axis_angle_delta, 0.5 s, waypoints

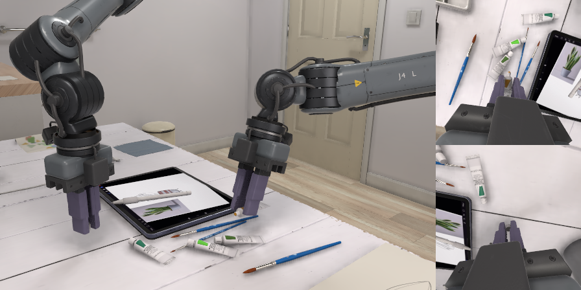R 519 -228 49, 0 0 -100, 100 4 0, 12. L 325 -43 51, 33 -8 -94, -24 -97 0, 20. Base. Camera 902 287 363, -80 -53 -29, -56 83 0

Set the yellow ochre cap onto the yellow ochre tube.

right position: -1.0 2.4 4.7; rotation: 0.09 -0.12 0.99 29.4; gripper: 0.9
left position: 3.2 0.2 2.8; rotation: -0.22 -0.88 -0.42 17.5; gripper: 1.8
base: 0.0 0.0 0.0
